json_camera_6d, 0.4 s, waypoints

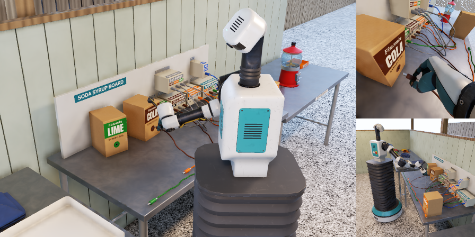R -91 50 2062, -40 68 61, 55 -36 76, 3, tips 17 35 124, 16 60 125, 7 45 63, -10 43 55, -22 42 51. Base. Camera 1053, 1 -90 -44
{"arm": {"position": [-0.091, 0.050, 2.062], "rotation": [-0.733, -0.642, 0.225, 0.546, -0.359, 0.757], "gripper": 0.003, "thumb": [0.017, 0.035, 0.124], "index": [0.016, 0.060, 0.125], "middle": [0.007, 0.045, 0.063], "ring": [-0.010, 0.043, 0.055], "little": [-0.022, 0.042, 0.051]}, "base": [0.000, 0.000, 0.000]}

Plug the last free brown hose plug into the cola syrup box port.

{"arm": {"position": [-0.090, 0.060, 2.109], "rotation": [-0.711, -0.658, 0.249, 0.583, -0.353, 0.732], "gripper": 0.000, "thumb": [0.018, 0.062, 0.112], "index": [0.021, 0.032, 0.113], "middle": [0.007, 0.045, 0.063], "ring": [-0.011, 0.043, 0.055], "little": [-0.021, 0.041, 0.052]}, "base": [0.000, 0.000, 0.000]}
